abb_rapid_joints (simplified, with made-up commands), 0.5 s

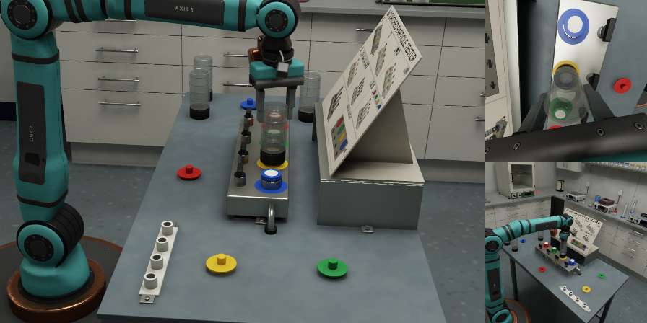R joints -25 -2 95 0 87 -119, 584 239 181, 0 0 -100, -60 -80 0, 57. Base. Camera 1332 -956 753, -51 74 -44, 81 58 2
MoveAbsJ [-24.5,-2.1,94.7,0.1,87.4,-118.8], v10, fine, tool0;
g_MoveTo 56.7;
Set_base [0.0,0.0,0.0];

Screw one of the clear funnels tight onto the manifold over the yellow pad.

MoveAbsJ [-24.6,-2.2,94.7,0.1,87.3,-49.3], v10, fine, tool0;
g_MoveTo 46.7;
Set_base [0.0,0.1,0.0];
